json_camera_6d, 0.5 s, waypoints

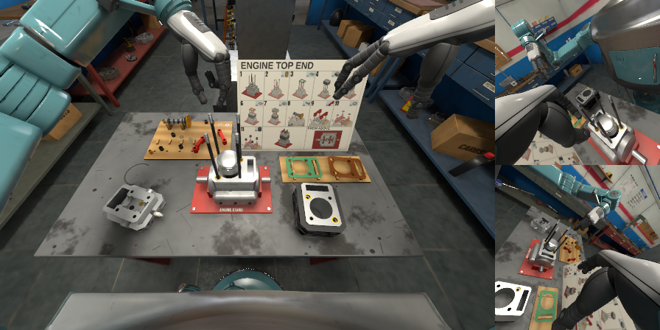R 218 -109 283, 0 57 82, -87 -41 29, 96, tips 15 -12 123, 21 106 124, 4 106 125. L -75 -137 344, -3 74 67, -95 -24 22, 11, tips 15 -28 124, 15 -66 125, 6 -44 74. Base. Head 0 55. Camera 495, 0 -57 -82
{"right": {"position": [0.218, -0.109, 0.283], "rotation": [-0.500, 0.710, -0.497, -0.866, -0.409, 0.286], "gripper": 0.096, "thumb": [0.015, -0.012, 0.123], "index": [0.021, 0.106, 0.124], "middle": [0.004, 0.106, 0.125]}, "left": {"position": [-0.075, -0.137, 0.344], "rotation": [-0.323, 0.624, -0.712, -0.946, -0.238, 0.221], "gripper": 0.011, "thumb": [0.015, -0.028, 0.124], "index": [0.015, -0.066, 0.125], "middle": [0.006, -0.044, 0.074]}, "base": [0.000, 0.000, 0.000], "head": [0.001, 0.959]}

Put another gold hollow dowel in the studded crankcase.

{"right": {"position": [0.219, -0.109, 0.282], "rotation": [-0.500, 0.710, -0.496, -0.866, -0.409, 0.287], "gripper": 0.096, "thumb": [0.015, -0.012, 0.123], "index": [0.021, 0.106, 0.124], "middle": [0.004, 0.106, 0.125]}, "left": {"position": [-0.222, -0.105, 0.463], "rotation": [-0.329, 0.864, -0.380, -0.941, -0.266, 0.210], "gripper": 0.011, "thumb": [0.015, -0.029, 0.124], "index": [0.015, -0.066, 0.125], "middle": [0.006, -0.043, 0.073]}, "base": [0.000, 0.000, 0.000], "head": [-0.001, 0.960]}
